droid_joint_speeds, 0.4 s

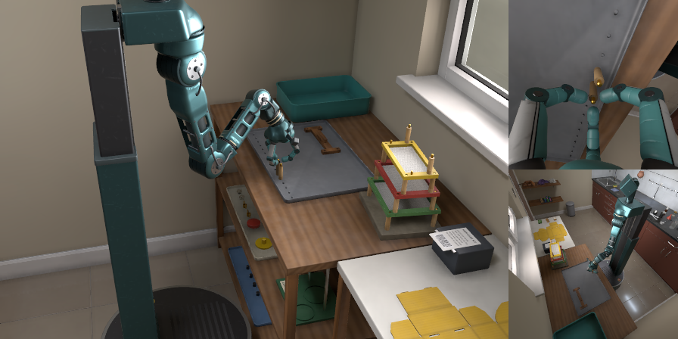R joints -34 7 119 -28 -96 -144, 404 157 53, 0 0 -100, -98 21 0, 22, tips 0 -18 136, 17 10 136, -17 10 137. Torso joints 618. Base. Camera -92 -1473 1056, 21 83 -52, 97 -24 0

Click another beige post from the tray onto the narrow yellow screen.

[0.00, -0.05, -0.09, 0.00, 0.13, 0.07, 0.93, 0.000, 0.007, 0.000, -0.008, -0.005, 0.000, 0.009, -0.005, 0.000, 0.000, 0.000, 0.000, 0.000]
